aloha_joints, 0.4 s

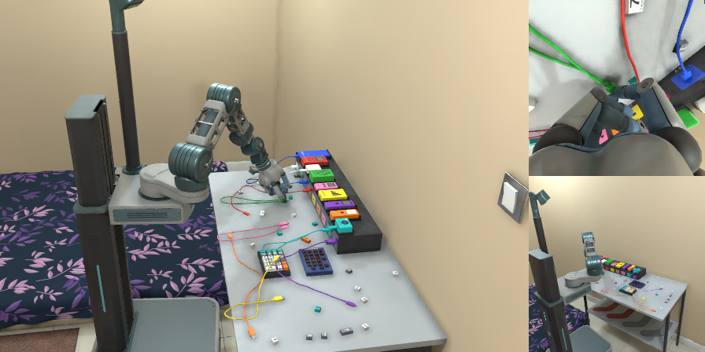R joints 42 -102 47 107 25 8 51, 525 198 28, 50 1 -87, 87 2 50, 0, tips 0 21 128, 9 0 152, 0 -19 95, -9 0 152. Torso joints 587. Base. Camera 322 -1707 1115, 6 89 -46, 100 -6 2
[0.738, -1.787, 0.822, 1.867, 0.441, 0.147, 0.889, 0.00, 0.000, 0.021, 0.128, 0.009, 0.000, 0.152, 0.000, -0.019, 0.095, -0.009, 0.000, 0.152, 0.587, 0.000, 0.000, 0.000]

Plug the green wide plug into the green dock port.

[0.738, -1.787, 0.822, 1.867, 0.441, 0.147, 0.889, 0.00, 0.000, 0.027, 0.122, 0.018, 0.000, 0.152, 0.000, -0.023, 0.098, -0.020, 0.000, 0.152, 0.587, 0.000, 0.000, 0.000]
